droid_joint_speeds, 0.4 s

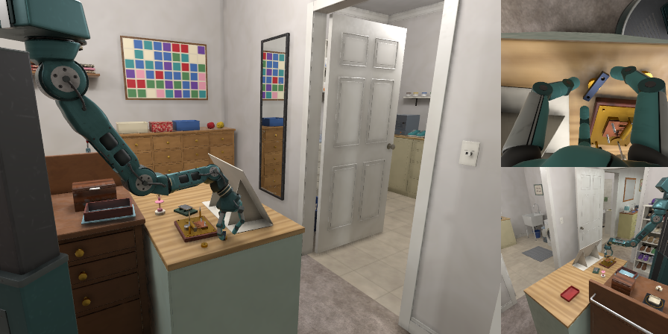R joints 33 25 68 -27 -62 -136, 472 -303 37, 0 0 -100, -33 94 0, 67, tips 0 -18 153, 46 27 152, -46 27 152. Torso joints 813. Base. Camera -525 -694 545, 93 29 -23, 30 -96 1

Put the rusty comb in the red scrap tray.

[-0.14, -0.04, 0.67, 0.15, -0.53, -0.38, 0.55, 0.000, 0.000, 0.000, 0.000, 0.000, 0.000, 0.000, 0.000, 0.000, 0.000, 0.000, 0.000, 0.000]
